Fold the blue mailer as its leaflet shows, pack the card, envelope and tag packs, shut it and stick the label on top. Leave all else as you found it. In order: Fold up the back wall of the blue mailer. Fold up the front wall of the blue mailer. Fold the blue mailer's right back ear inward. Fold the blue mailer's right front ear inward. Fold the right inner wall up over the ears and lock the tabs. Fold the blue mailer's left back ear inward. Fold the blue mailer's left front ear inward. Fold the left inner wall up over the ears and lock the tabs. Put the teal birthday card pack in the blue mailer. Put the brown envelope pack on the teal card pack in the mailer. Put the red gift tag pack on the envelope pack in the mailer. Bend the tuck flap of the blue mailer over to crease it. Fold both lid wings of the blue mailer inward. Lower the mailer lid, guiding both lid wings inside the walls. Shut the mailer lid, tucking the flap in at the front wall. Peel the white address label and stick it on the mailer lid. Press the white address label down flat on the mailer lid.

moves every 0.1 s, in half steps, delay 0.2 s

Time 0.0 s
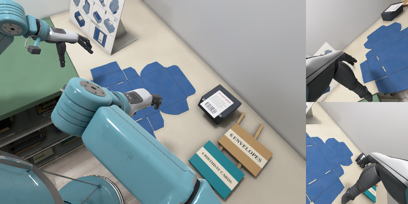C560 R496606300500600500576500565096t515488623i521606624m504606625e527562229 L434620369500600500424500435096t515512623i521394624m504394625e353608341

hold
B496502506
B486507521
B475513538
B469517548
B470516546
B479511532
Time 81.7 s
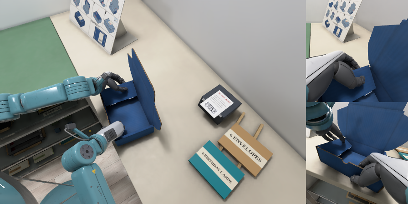C560 R468658312479585548590498543000t517536624i521548623m503547620e485631212 L477647354572569506529479407027t518470622i520431624m504424624e380627316

Lt496517499i501495500
Lt497510499
Li500502500
Lt498500500
Lt499498500
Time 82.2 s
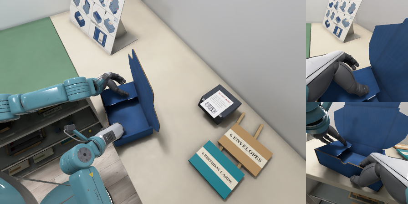C560 R467658311478584550591499541000t517536624i521548623m503547620e485632211 L477648354571570507529479407065t514497624i521417625m504418625e380627316

L502504502502500502500t500497501i500504500m500504500
L506510499509504504500t501490501i500509500m500510500
L512516498516508507500t501486500i500512500m500512500
L514518497518510509500t501498500i500508500m500507500
L512518500518510511500t500497500i500500499m500498499
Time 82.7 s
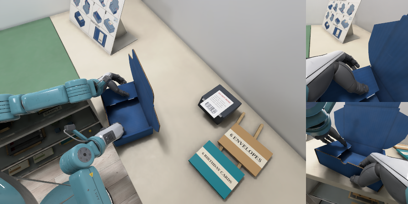C560 R467658312479584550591499541000t517536624i521548623m503547620e485632211 L478649353570571509527485405048t515490625i521426625m504427626e381627315

R497520496 L507522503516512511500
L503526505517514513500t499491499i500504499m500503499
L502528508517516513500m500505500
L502526508515516513500e495492513
Lt499495500i500503500m500503500
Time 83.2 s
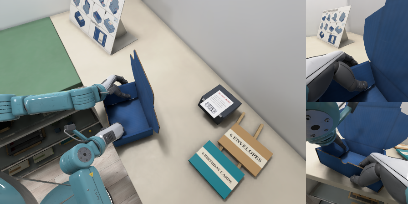C560 R467658312479584550591499541000t517536624i521548623m503547620e485632211 L479653354564576512518501402040t517484624i521430624m504428625e381626316

L501508504t498494500i500504500m500504500
Lt499493500i500504500m500504500
Lt499492499i500505499m500504499
Lt499491498i499506499m500505499
Lt499490498i499506499m500505499
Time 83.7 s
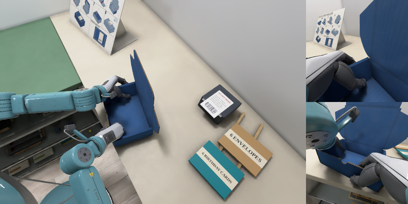C560 R467658312479584550591499541000t517536624i521548623m503547620e485632211 L479656354561578512512506401026t517477624i521437624m504435624e380625318

Lt499490498i500506499
L499502506502502502500t500488498i500508498m500503500
L500502510t500487498i500509498m500503500
L500502512502502502500t500485497i499510498m500503500
L498504513502502502500t500482496m500503499
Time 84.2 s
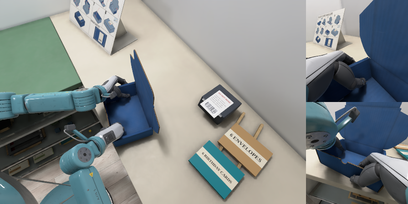C560 R467658312479584550591499541000t517536624i521548623m503547620e485632211 L479656355561578512511507401022t517477624i521439624m504441624e380625318

L499504515503502504500t500480495i500508497
Lt500479495i500508497
L500504510t500480495m500501500
L500504508t501480495i499510497m500504500
L502508508t502482494i499511496m500505499
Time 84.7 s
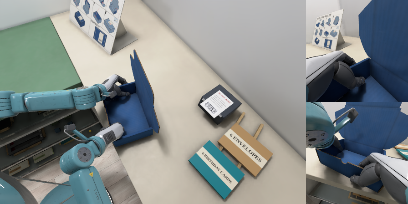C560 R467658312479584550591499541000t517536624i521548623m503547620e484632211 L479656356560579512509508401012t516471623i521444624m504444623e380625319

L500510508t502480494i500512496m500505499
Lt502478493i500513496m500504499
L501508504t502479493i499513495m500504499
Lt502477492i499514494m500504499
Li499514494
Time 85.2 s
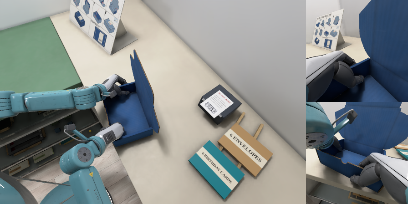C560 R467658312479584550591499541000t517536624i521548623m503547620e484632211 L479656357560579513509509401005t516468623i521447624m504450622e379625319

R498518498498500502500 L499508506t502483495i499510496m500501500
R500510500500494502500 L492502510500492500500t500487497i498507498m500499501
R501502504502488502500 L482500514500484502500t500491498i500504499m500498501
R505502507502484500500 L477500517500480502500t500494498i500501499m500497501
R506502509502482502500 L475502517500480500500t500496499i500499500m500497501
R508502511500480502500 L475502517500480500500t500497499
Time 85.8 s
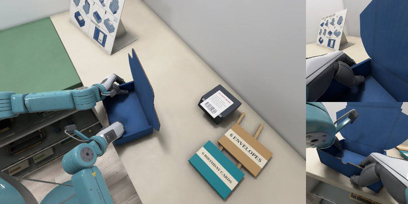C560 R467658313475584548588498548000t517536624i521548623m503547620e487630211 L476656358559579518518509402007t516470624i521448624m504449624e380626318

R509502513500480502500 L475502517500480500500t500494499i500501500
R509502515502480502500 L475502517502480500500t500492498i500503499m500501500
R509502513502482502500 L476502515500482500500t500491498i500504499
Le501498504
Re510494498 L495500505500496500500t500491498i500504499m500502500
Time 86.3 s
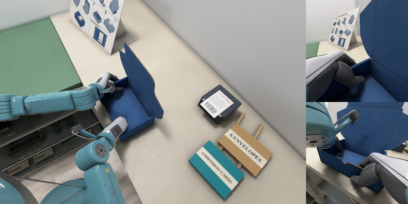C560 R469658316468584543578498562000t517536624i521548623m503547620e492627211 L470656362555579527533509406008t516470624i521447624m504448624e379627316

Lt500492498m500501500
Lt500494499i499503499
Lt500496499i499501499m500499500 B502499500
Lt500497500m500498501 B512496500
Li500500501 B525492500
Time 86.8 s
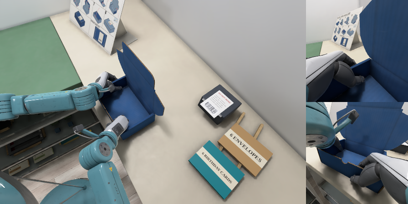C560 R469658316466584542577498564000t517536624i521548623m503547620e494625212 L469656363555579528536509407007t516470624i521448625m504449624e379626317

B533489499
Lt500497499 B532489499
Li500500499 B520493500
Lt499498499
hold
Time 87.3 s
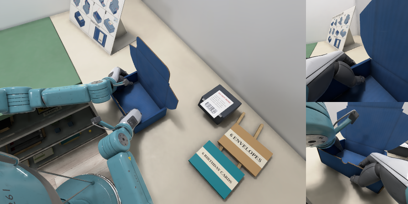C560 R483658324466584543577498564000t517536624i521548623m503546620e507625220 L483656371555579528535509407009t516471625i521447625m504447625e392626324

hold
Lt500495499i500501500
Lt500493499i500502500m500501500
hold
Li500502499
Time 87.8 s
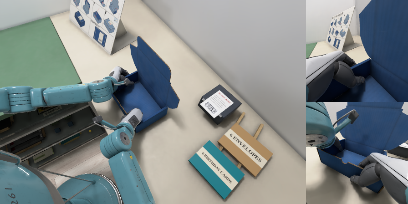C560 R482658324466584542577498564000t517536624i521548623m503547620e507625219 L482656370555579528536509407009t515471624i521447625m504447625e392626324

L500502502t500495499
Lt500496499i500501500
Lt500497499i501500500m500499500
R500500500500500500500 L500500500
hold
Li499500500
hold
R500500500500500500500
Li500501500
hold
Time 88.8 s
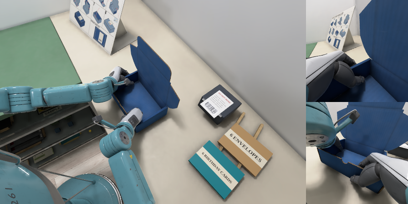C560 R482658324467585542576498565000t517536624i521548623m503547621e507625220 L482656370555579528536509407009t516471624i521447625m504447625e392626324

hold
Rt503532485i499484492m502493498
Rt501516494i499492496m501496499 Lt500499500
R502496498t500499500i501500500m499500500 Lt500501500i500499500
R508474490503502504500i501501500m499501500 L500498500m500499500
R513450481t500499500i501502500m500502500 L500490500t500501500i500498500m500498500
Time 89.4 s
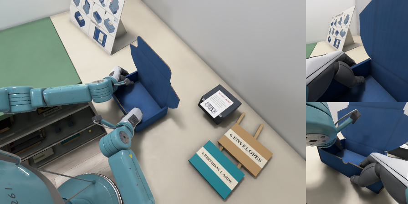C560 R482657324467585541576498565000t517535624i520549624m503546621e507625220 L482656370555579528536509407009t516471625i521447625m504447625e392626324

R515438475t500499500i500502500m500502500 L495460497t500501500i500497500m500497500
R516436470t500497499i500502499m500502499 L489430498t500502499i500496500m500496500
R517442464t499492499i500511500m499513501e532474477 L475422507t500507499i500486500m500486500
R516450456t499490500i500515501m499516503 L458434523t500506500
R515456450t499493501i500513502m500515504 L443450540e452486536
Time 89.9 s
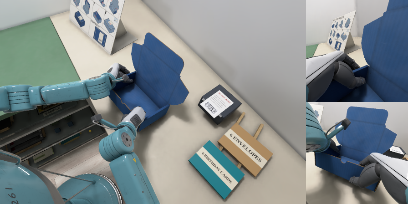C560 R485646319466584542577498564003t517533624i521552624m502550621e512622217 L480648370555579528536509407016t515475625i521444625m504444625e391626325

R510462449t499497500i500507501m502508502 L440466547t500500501
R505476466i500503501m502504501 L460482533t500497500
Rt500501500 L486496511t500496500m500499500
R502500500i500501500 Lt500496499
Lt500497500
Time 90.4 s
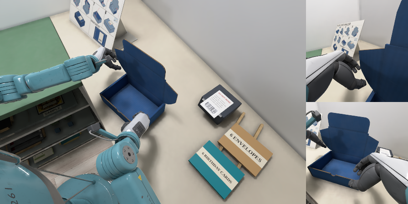C560 R488635307467584543577498564029t515524624i521568625m503568625e518616208 L468636378555579528536509407033t515480625i521431625m504432625e381623333

L500500500
hold
hold
L498500500
hold
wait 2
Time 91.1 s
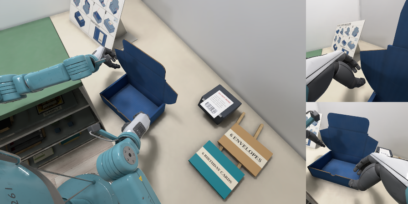C560 R489635307466584542577498564029t515525624i521569625m504568625e518616208 L468636379555579528536509407029t515475625i521431625m504431625e381623333

Rt500498500i500504500m501501500
Rt500484502i500520500m500511501
Rt500463498i500541494m500532498
Rt500449487i500548487m500548491
Rt498458483i500539483m500548483
Rt497474484
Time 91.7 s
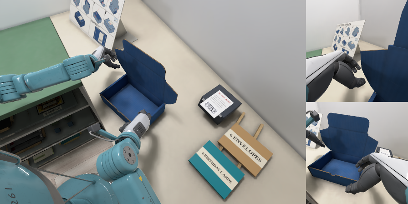C560 R489635307466584542577498564080t515500625i521599623m504590625e518616208 L467636379555579528536509407029t515475625i521431625m504431625e381623333

Rt500489490i500510492
Rt502495495m500505496
hold
R517502493498500498500t501506506i500494506m500495504
R547504478493500493500t500510508i500490509m500490508
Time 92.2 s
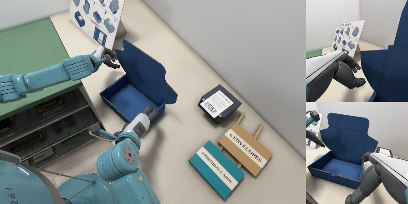C560 R489635307466584542577498564096t515464606i521630607m504630608e518616208 L467636379555579528536509407029t515475625i521431625m504431625e381623333

R575506467488500490500t500505505i500498501m500499501
R594510459483502487500t500510506i500493503m500496501
R603512453481502485500t500499500i500496502m500496503e533446451
R608510450479502486500t500500499i500497503m500496504
R610510449479502486500t500499499i500499502m500497503
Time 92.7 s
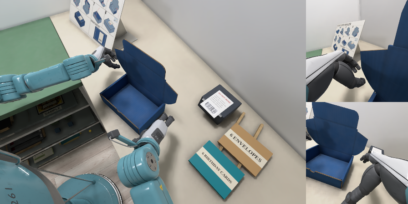C560 R505637299473590534577499564096t515474615i521621613m504624613e523610201 L468636379555579528536509407029t515475625i521431625m504431625e381623333

R610510449481502485500t500504502i500498501m500499500
R610512449481502485500t500515507i500490504m500495501
R611512451480502484500t500499500i500501500m500500501
R609512452480502484500t500501500i500498501m500499501
R607512452479502486500t500509503i500493503m500495502
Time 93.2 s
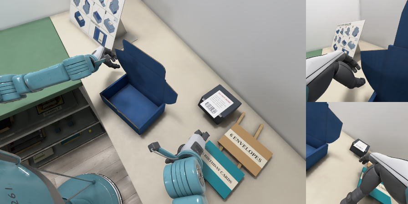C560 R538640284488598515578500563096t515481618i521614618m504618617e529596188 L467636379555579528536509407029t515475625i521431625m504431625e381623333

R597512456481500487500t500496498i500503499m500501500e506476491
R586510460484500489500
R560506472490502490500i500507497
R528502486495502495500
hold
